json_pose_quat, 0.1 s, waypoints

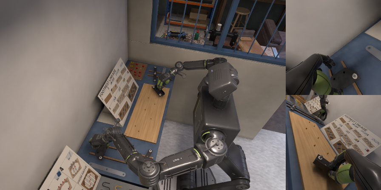R 322 -440 853, 26 20 -94, 75 58 33, 0, tips 15 41 124, 24 54 125, 7 54 126, -10 43 56, -22 41 51. L 630 141 860, -1 0 -100, -99 10 1, 67, tips 15 -6 124, 24 -88 125, 6 -88 125, -10 -40 66, -22 -39 60. Base. Camera 326 735 1950, 8 -70 -71, -99 -16 4
{"right": {"position": [0.322, -0.440, 0.853], "rotation": [0.073, 0.434, 0.885, 0.151], "gripper": 0.000, "thumb": [0.015, 0.041, 0.124], "index": [0.024, 0.054, 0.125], "middle": [0.007, 0.054, 0.126], "ring": [-0.010, 0.043, 0.056], "little": [-0.022, 0.041, 0.051]}, "left": {"position": [0.630, 0.141, 0.860], "rotation": [0.002, 0.669, -0.743, -0.002], "gripper": 0.067, "thumb": [0.015, -0.006, 0.124], "index": [0.024, -0.088, 0.125], "middle": [0.006, -0.088, 0.125], "ring": [-0.010, -0.040, 0.066], "little": [-0.022, -0.039, 0.060]}, "base": [0.000, 0.000, 0.000]}

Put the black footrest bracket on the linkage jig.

{"right": {"position": [0.320, -0.442, 0.847], "rotation": [0.069, 0.434, 0.885, 0.153], "thumb": [0.016, 0.057, 0.118], "index": [0.022, 0.047, 0.122], "middle": [0.006, 0.045, 0.121], "ring": [-0.011, 0.043, 0.055], "little": [-0.021, 0.041, 0.051]}, "left": {"position": [0.631, 0.140, 0.860], "rotation": [0.000, 0.667, -0.745, 0.001], "gripper": 0.068, "thumb": [0.015, -0.005, 0.124], "ring": [-0.011, -0.040, 0.066], "little": [-0.021, -0.039, 0.060]}, "base": [0.000, 0.000, 0.001]}
